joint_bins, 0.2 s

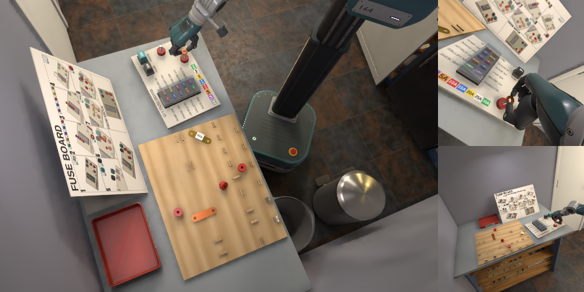R joints -51 16 46 123 29 -53 22, 186 -487 59, 0 -1 -100, 73 -68 1, 8, tips 18 30 107, 18 62 108, 6 45 64, -10 43 57, -22 41 52. Torso joints 871. Base. Camera 796 -244 1045, -32 -2 -95, -31 95 8

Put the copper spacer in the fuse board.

129 128 127 126 128 129 128 0 128 128 128 128 128 128 128 128 128 128 128 128 128 128 128 128 128 128 128
